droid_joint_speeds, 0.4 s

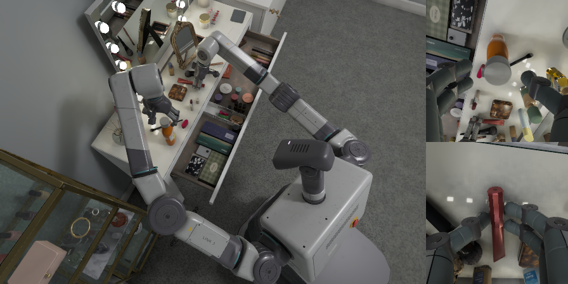R joints 114 8 -41 33 -132 98 74, 892 -127 784, 17 11 -98, -52 85 1, 16, tips 0 -16 145, 12 17 146, -12 16 147. L joints 144 23 -88 50 -80 113 66, 754 164 968, 0 0 -100, 81 59 0, 57, tips 0 37 145, 12 -37 147, -12 -37 146. Torso joints 16. Camera 346 321 1727, 26 -28 -92, -69 -72 2

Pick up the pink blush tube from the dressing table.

[0.00, 0.00, 0.00, 0.00, 0.00, 0.00, 0.00, 1.00, 0.000, 0.008, -0.003, 0.000, -0.002, 0.001, 0.000, -0.007, 0.000, 0.03, -0.03, 0.01, -0.05, 0.00, 0.04, -0.02, 0.54, 0.000, 0.000, 0.000, 0.000, 0.000, 0.000, 0.000, 0.000, 0.000, 0.000]
